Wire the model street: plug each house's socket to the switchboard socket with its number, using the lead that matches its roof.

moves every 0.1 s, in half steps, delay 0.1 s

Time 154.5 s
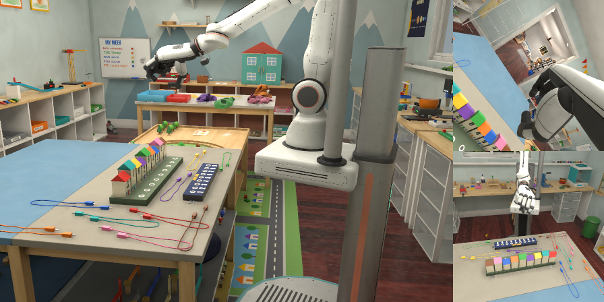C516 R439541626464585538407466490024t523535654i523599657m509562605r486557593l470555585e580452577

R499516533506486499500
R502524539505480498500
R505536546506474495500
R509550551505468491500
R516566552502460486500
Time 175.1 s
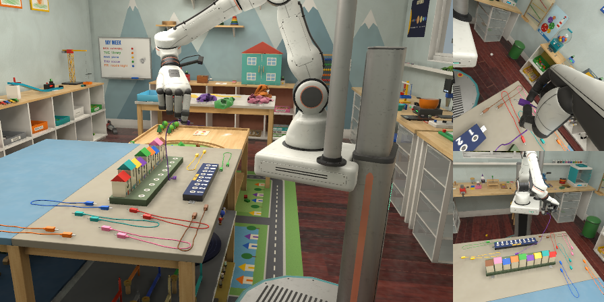C516 R465563553495600496526497403000t525551655i526579657m509564589r485561579l469559572e545456582

R480498391483506530500
R470524441480506533500
R460546498480506533500
R453562552482506532500
R453570582484506529500
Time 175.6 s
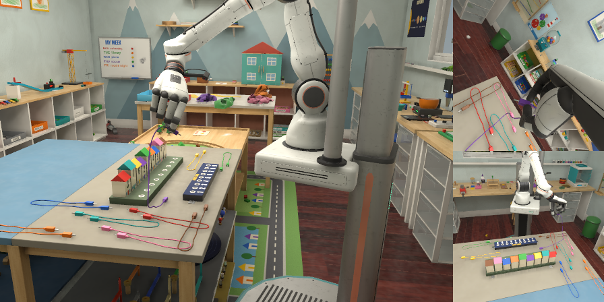C516 R455571545470594484523491403000t525551655i526579657m509564589r485561579l469559572e547456581

R456574598487504525500
R459572604490504522500
R459572610492504521500
R461570609493502518500
R462572611495502518500
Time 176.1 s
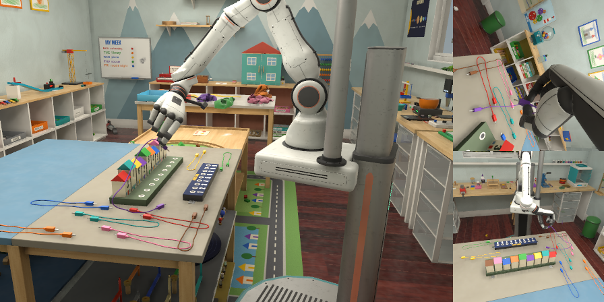C516 R444589572451584475523485404000t525551655i526579657m509564589r485561579l469559572e530465595

R463570608495504518500
R465570609493504518500
R465572608493504518500
R465578608493504518500
R466578601493502518500
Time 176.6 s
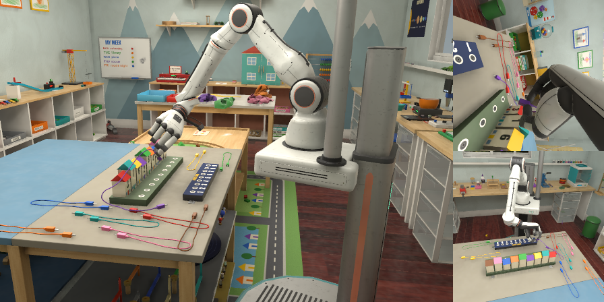C516 R434607600438572470524481405000t525551655i526579657m509564589r485561579l469559572e516484617

R468574586494504520500
R474568569494504520500
R481558541495504518500
R485544520496504515500
R490524507498502510500
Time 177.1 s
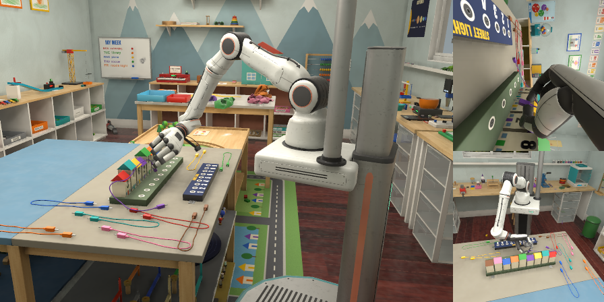C516 R427623614426558466526479406000t525551655i526579657m509564589r485561579l469559572e510506630

Rt500507496i501493496
Rt500505498i501495498
hold
Rt500505498
hold
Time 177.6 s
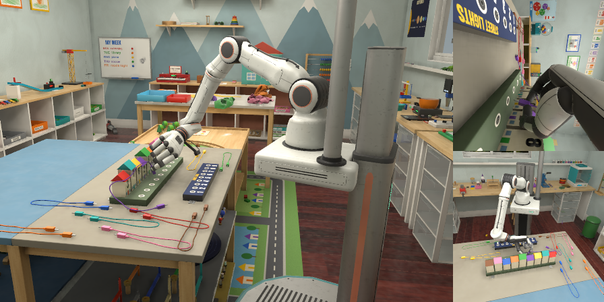C516 R427623614425557466526479406000t525550655i526580657m509564589r485561579l469559572e509507631

hold
hold
R499504503
R500508504
R498512505502500499500
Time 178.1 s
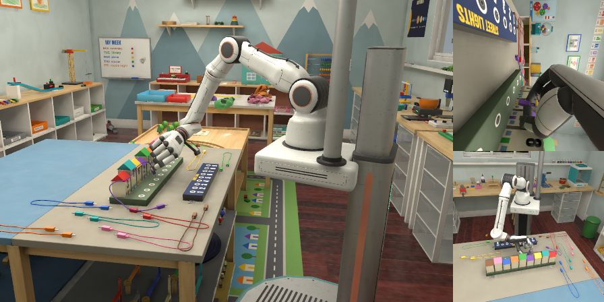C516 R427624615425557466526479406000t525550655i526580657m509564589r485561579l469559572e509507631

R498514505503500501500
R497514503503500501500
R499514503
R499510503
R500508504
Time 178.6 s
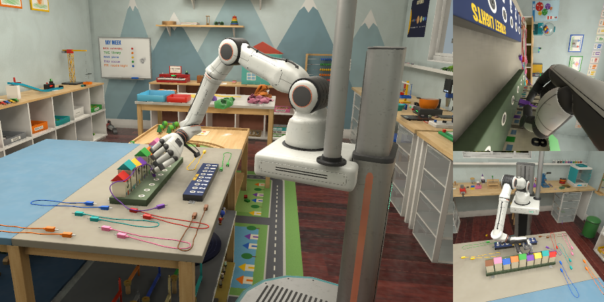C516 R427627615425558467526481405000t525550655i526580657m509564589r485561579l469559572e509509631

R501508506
R505506506
R507504506
R509504505
R509506505
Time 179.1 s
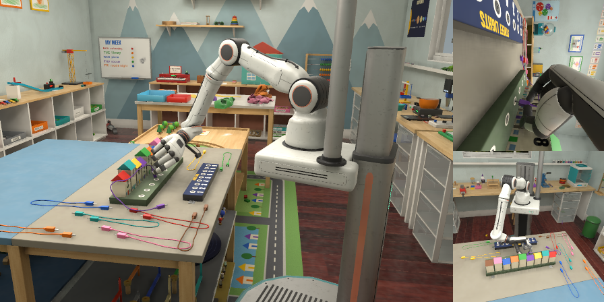C516 R428628616425558468526481405000t524550655i526580657m509564589r485561579l469559572e509509632

R511506506
hold
R502508504t502506498i501494497
Rt501505498i500495497
Rt502506498i501494497
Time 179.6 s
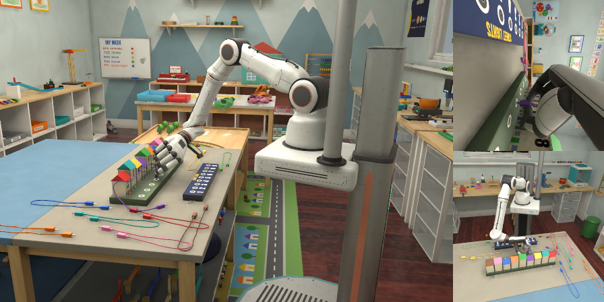C516 R430628616425558467526481405000t524550654i526580657m509564589r485561579l469559572e510509633

Rt501505498i501495497
hold
hold
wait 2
R498502501
Rt502508496i501492496m500499502r500500501l501500501
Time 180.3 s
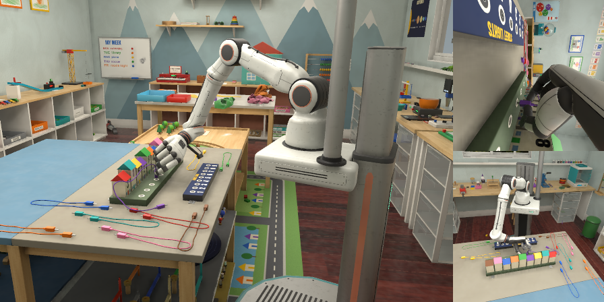C516 R430628616425558468526481405000t524550654i526580657m509564589r485561579l469559572e510509632

R498502501503500501500t502513494i502488493
Rt502514494i502487493m500500501
R500504500
R501510502t503516493i503486492r500500499
R499514503t503514494i502487494m500500499l500500499
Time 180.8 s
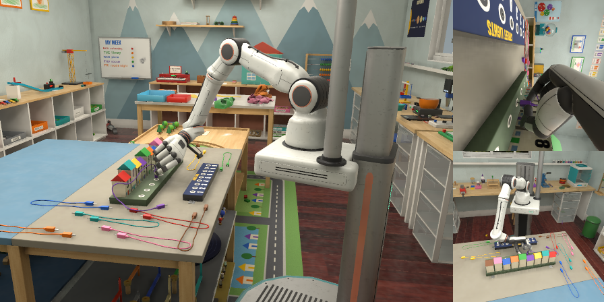C516 R429629616425558468526482405000t523551654i526579656m509564590r485561580l469559573e510509632

R499514503t504517492i503485492
R498516501t505520491i504482490
R498518501t505522488i504479487
R498520501t505525486i505476485
R498518501t506528484i506474483
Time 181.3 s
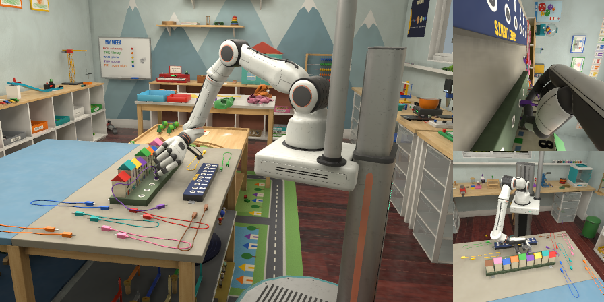C516 R429631616425558468527483405000t523552654i526579656m509564589r486561579l468559572e509510633

R500518500i505472482
Rt506528484
R498512501
R498510501
R498510501500500500500
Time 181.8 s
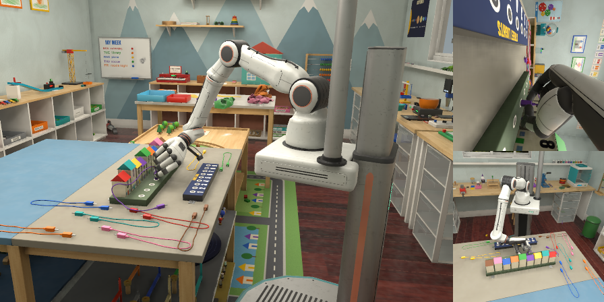C516 R430631616425558468526483405000t522552653i526580656m509564589r486561579l468559572e509510633

hold
hold
R498504501
R498498501
hold
hold
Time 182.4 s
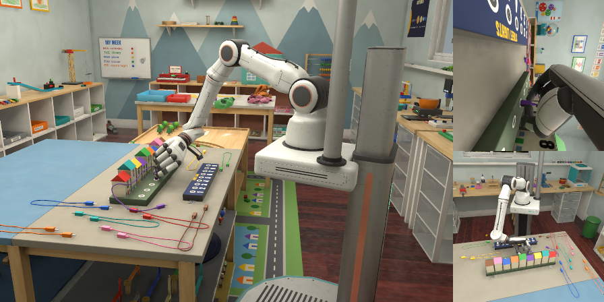C516 R430631616425558469526483405000t523552654i527579657m509564589r486561579l468559572e509510632

hold
R498498501
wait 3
R499502503
R499504503
R499508503
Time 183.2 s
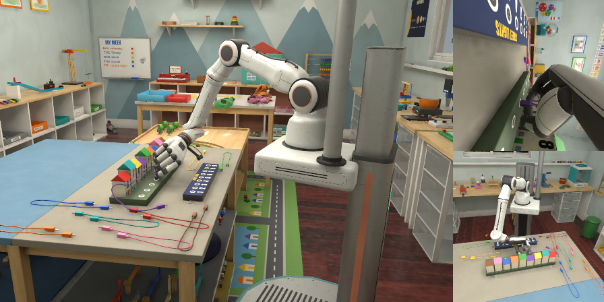C516 R429631616425558469527483405000t523552654i527579657m509564589r486561579l468559572e509510632

R498510501
R498510501
hold
hold
R499502503
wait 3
R499506503t503518491i503482490
R498508501500498500500t500503499i500496499
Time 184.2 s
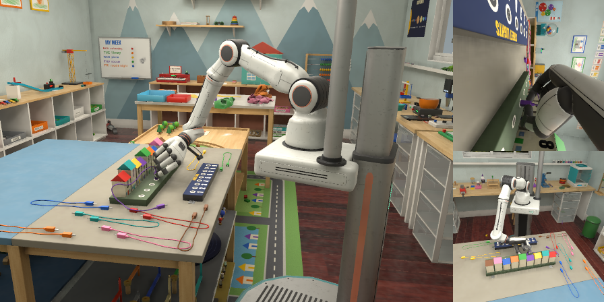C516 R430631616425558469527483405000t523552654i527579657m509564589r486561579l468559572e509510632

R498510501t500499500i500501500
R498508501500502500500t500498500
R496504502t501498500i500501499
R501496502499502498500t501498500i500502500
R511476506497500488500t501493501i499509500m500499505r500499502l501498503
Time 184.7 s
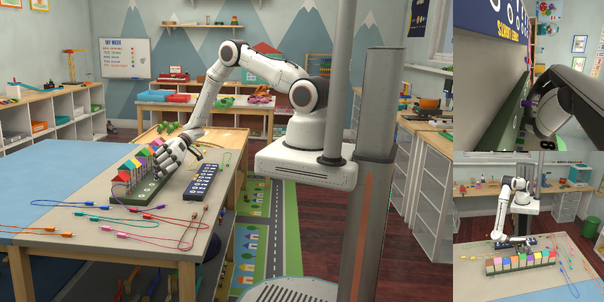C516 R430631616425558469526483405003t523549654i526582657m509564589r486561579l468559572e509509632

R524454505497500477500t502490500i499511499m500499508r500499505l501498505
R527442488497498464500t502492500i499507499m500499508r500498505l501497508
R524442461499494454500t501499500i499502500m500500509r500498509l501498507
R514452433503490448500m500500508r500500506l500500505
R509466411505486447500t500503500m499499507r500500505l501500502
